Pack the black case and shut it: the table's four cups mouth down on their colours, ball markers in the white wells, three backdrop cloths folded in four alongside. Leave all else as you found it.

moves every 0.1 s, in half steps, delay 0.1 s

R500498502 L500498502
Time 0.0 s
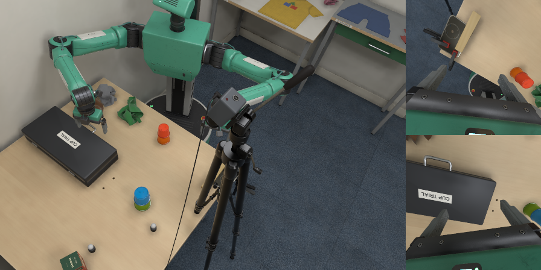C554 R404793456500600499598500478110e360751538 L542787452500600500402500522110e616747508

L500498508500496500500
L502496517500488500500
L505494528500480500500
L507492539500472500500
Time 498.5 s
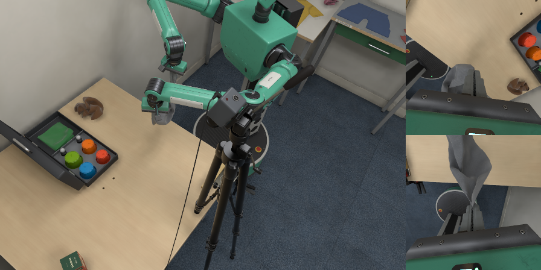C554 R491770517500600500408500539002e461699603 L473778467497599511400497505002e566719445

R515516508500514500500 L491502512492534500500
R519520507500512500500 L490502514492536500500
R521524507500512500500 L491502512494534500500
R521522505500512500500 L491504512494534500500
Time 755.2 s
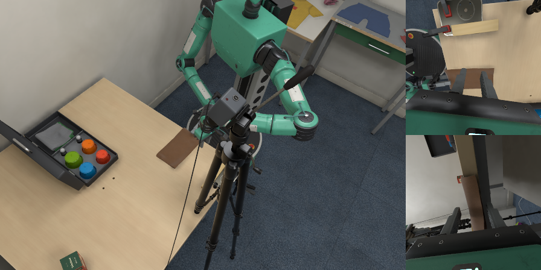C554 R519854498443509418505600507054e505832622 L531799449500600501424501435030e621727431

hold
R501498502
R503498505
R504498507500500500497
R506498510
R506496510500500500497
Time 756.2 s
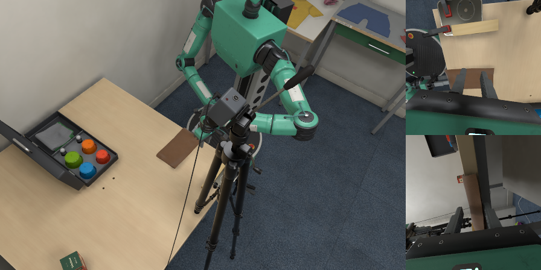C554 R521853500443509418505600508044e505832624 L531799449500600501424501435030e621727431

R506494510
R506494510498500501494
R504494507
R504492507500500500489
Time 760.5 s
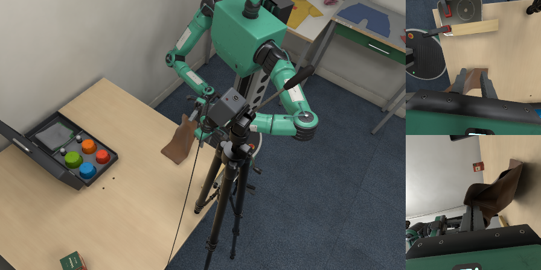C554 R512813493455501410500600501003e487823620 L531799449500600501424501435030e621727431

R474442481496480501500
R471446483498476500500
R469446482498474500500
R469448484498474501500
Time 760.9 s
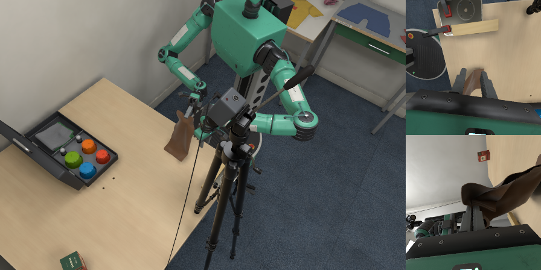C554 R506802488470499405500600499003e475815619 L531799449500600501424501435030e621728431

R469446482496474501500
R469448484498474501500
R467450483498474501500
R468454486498472501500
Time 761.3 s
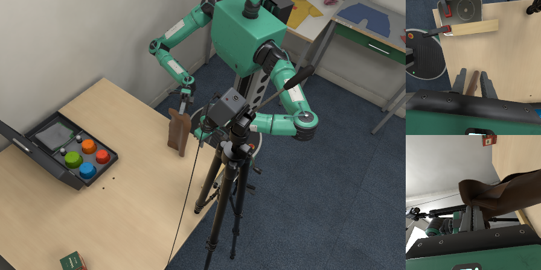C554 R500791484488497401499600497003e462803620 L531799449500600501424501435030e621728431

R474462489500470500500
R481474495504468501500
R486482499506466501500
R490486500505464503500
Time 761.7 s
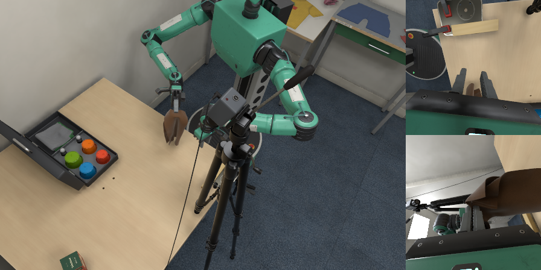C554 R495786482511499401500600499003e452789622 L531799449500600501424501435030e621728431

R489488501505464503500
R489490501508464502500
R489490503508468502500
R493490504504480501500
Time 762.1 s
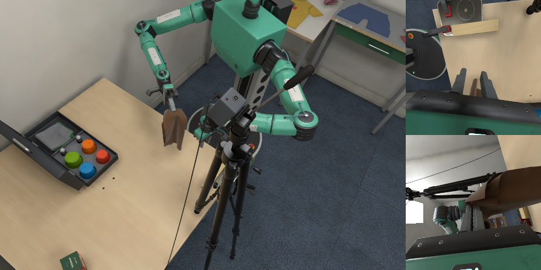C554 R493784482535504406498600504003e445775622 L531799449500600501424501435030e621728431

R499496504
R501498502500498502500
hold
R500498502500500500500
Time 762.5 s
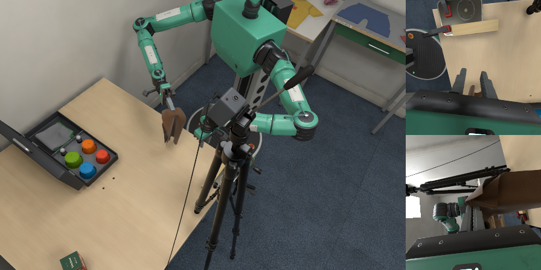C554 R493783482539505408497600504003e444774622 L531799449500600501424501435030e621728431

hold
hold
hold
R497494503502486500500
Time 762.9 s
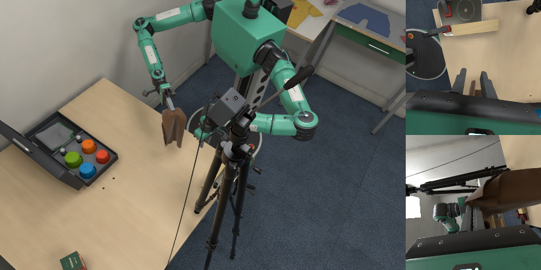C554 R492783482538505408497600504003e444774622 L531799449500600501424501435030e621728431

R491490504504472501500
R486488505505464503500
R488488505507466504500
R486488505515474508500
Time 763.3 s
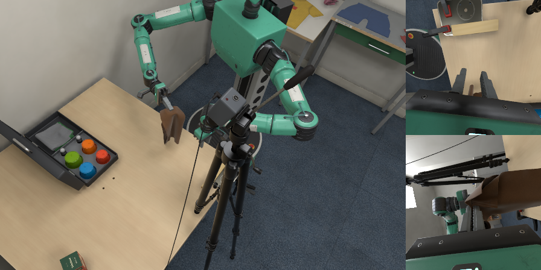C554 R490781482558509419494600507003e442765618 L531799449500600501424501435030e621728431

R486490505519484515500
R482490506524492520500
R482492506525496523500
R480492505527498523500
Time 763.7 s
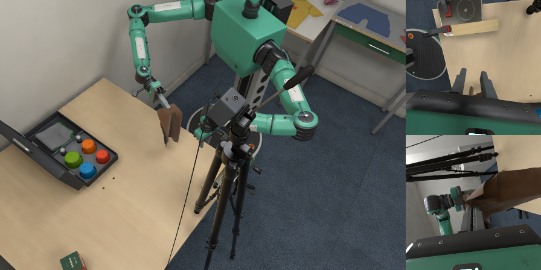C554 R487780483561528426481596522003e439745614 L531799449500600501424501435030e621728431

R480492505529498524500
R480492507529498524500
R482490508527498525500
R480490507527498525500
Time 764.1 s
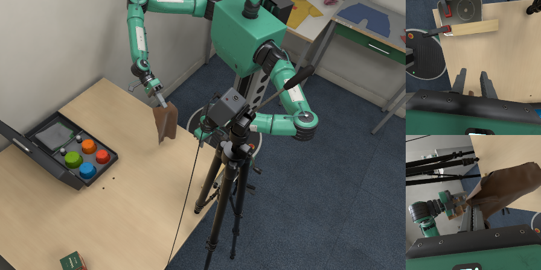C554 R483779483556552435466585539003e441722608 L531799449500600501424501435030e621728431

R479490509527498523500
R479492509527500523500
R479492511527502523500
R481492510525512517500
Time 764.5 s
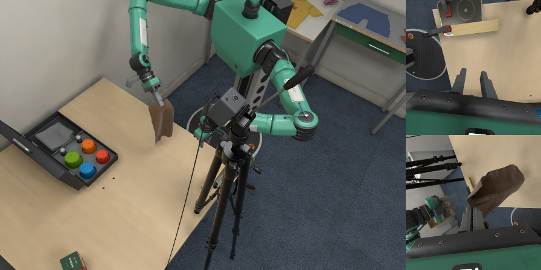C554 R478777485545572447453569554003e448703601 L531799449500600501424501435030e621728431

R484494508522522512500
R486498507520528509500
R484496508518528509500
R484496508519528507500
